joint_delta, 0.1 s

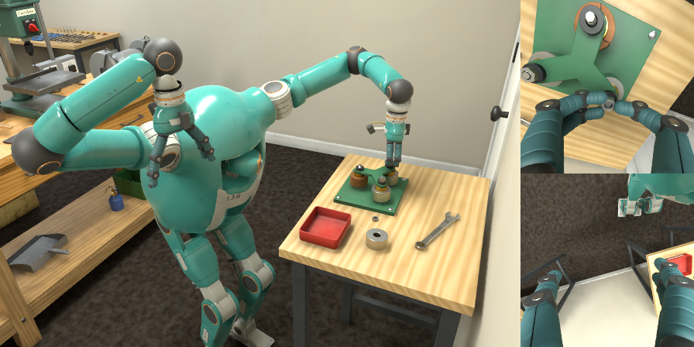R joints 168 103 -93 123 137 -115 -27, 280 -300 1161, 0 0 -100, 0 100 0, 126, tips 0 -75 146, 12 74 147, -12 74 147. L joints 110 98 -80 113 -75 87 163, 444 356 939, -2 0 -100, -55 83 1, 10, tips 0 17 129, 12 -8 131, -12 -11 131. Torso joints 402. Base. Camera 957 -748 1591, -61 62 -50, 73 68 -5

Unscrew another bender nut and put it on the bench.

R499500499500500501500500 L503502492499499494266506t500504500i500496500m500496500 B500500500
